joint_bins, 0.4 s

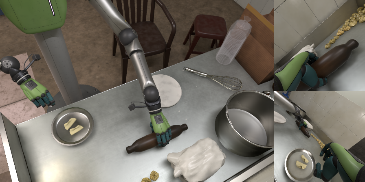R joints 67 50 -96 129 7 -55 75, 473 -65 163, 31 17 -93, 81 46 36, 13, tips 17 27 106, 17 67 107, 6 43 74, -10 40 66, -22 39 60. L joints 41 28 -33 52 37 -27 5, 753 343 26, 32 -1 -95, -95 5 -32, 53, tips 17 -12 124, 20 -80 125, 3 -79 125, -13 -80 121, -28 -79 109. Camera 1025 75 978, -49 25 -83, 38 92 5

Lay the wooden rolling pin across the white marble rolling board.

128 128 128 128 128 128 128 35 128 128 128 128 128 128 128 128 128 128 128 128 128 128 128 128 128 128 129 128 127 128 100 127 128 128 128 128 128 128 128 128 128 128 128 128 126 128
